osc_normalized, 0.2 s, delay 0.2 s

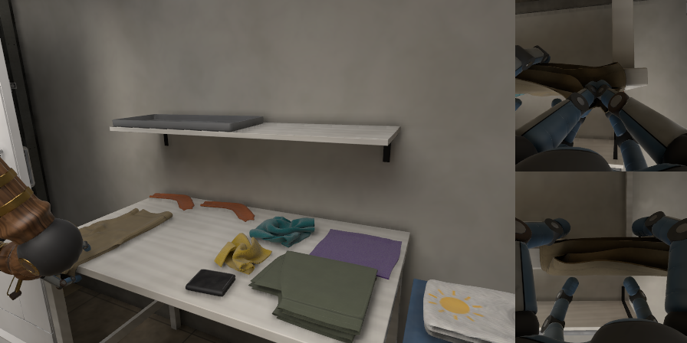R 513 23 -6, 87 0 -50, 35 70 62, 116, tips 0 -68 179, 68 0 179, 0 68 179, -68 0 178. L 473 178 8, 79 -11 -61, -32 76 -56, 9, tips 0 0 179, 6 -10 182, -1 -28 169, -16 -10 180. Base. Camera -103 -1020 545, 85 46 -25, 47 -88 -3

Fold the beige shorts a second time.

[-0.026, 0.004, 0.029, 0.000, 0.000, 0.000, -0.19, 0.000, 0.000, 0.000, 0.000, 0.000, 0.000, 0.000, 0.000, 0.000, 0.000, 0.000, 0.000, 0.000, 0.000, 0.000, 0.000, 0.000, 0.000, 1.00, 0.000, 0.000, 0.000, 0.000, 0.000, 0.000, 0.000, 0.000, 0.000, 0.000, 0.000, 0.000, 0.000, 0.000, 0.000]
